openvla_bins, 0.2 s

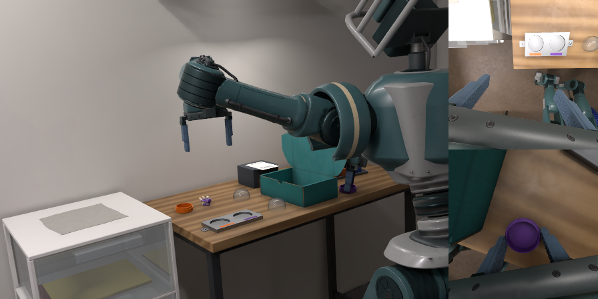R 431 123 1680, -10 96 28, 39 -22 90, 57. L -44 -15 1333, 8 98 19, 94 -14 31, 110. Base. Camera 501, -8 -98 -19

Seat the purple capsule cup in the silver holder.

128 115 124 127 129 128 127 128 128 128 128 128 128 255 128 128 128
